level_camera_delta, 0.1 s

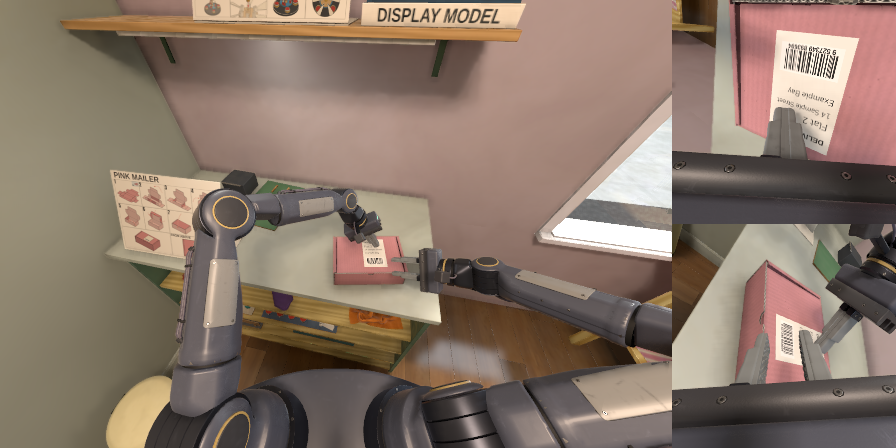R 178 561 368, -79 46 41, -5 -71 70, 30. L 134 596 485, 53 85 0, -85 53 -1, 0. Base. Head 0 46. Camera 696, 0 72 70, 100 0 0

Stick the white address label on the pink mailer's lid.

R534485501503492492540 L499507480500500500500 B500500500
